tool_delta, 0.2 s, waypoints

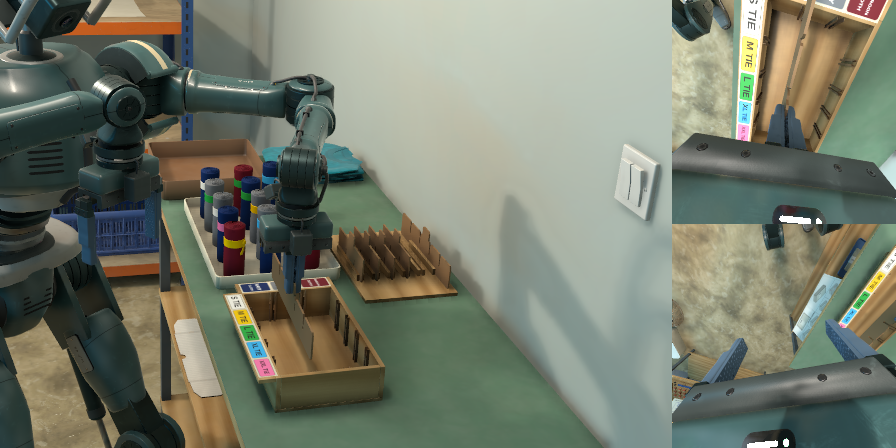R -269 631 1341, 0 100 0, 59 0 81, 110. L -25 773 1515, -1 100 4, 96 0 28, 2. Base. Camera 921, 2 40 92, 100 -6 0

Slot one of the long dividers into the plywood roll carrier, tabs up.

R500501500 L498499508500500500498 B500500500
